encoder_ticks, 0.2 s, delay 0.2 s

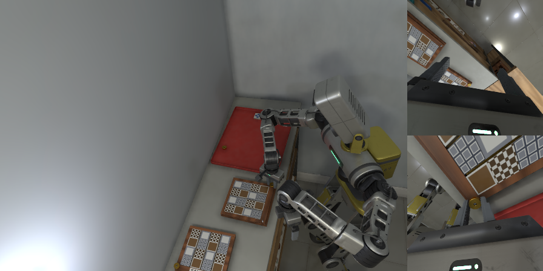R joints 66 43 -78 123 -107 95 38, 345 -138 43, -1 -1 -100, 63 -78 0, 26. L joints 120 50 -92 103 -67 105 -125, 401 221 298, 0 0 -100, 0 100 0, 110. Torso joints 408. Base. Camera 649 830 1466, -2 -71 -71, -97 19 -16
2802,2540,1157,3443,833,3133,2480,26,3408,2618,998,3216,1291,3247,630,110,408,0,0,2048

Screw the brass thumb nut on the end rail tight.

2773,2535,1191,3445,816,3155,2822,0,3408,2618,998,3216,1291,3247,630,110,408,0,0,2048
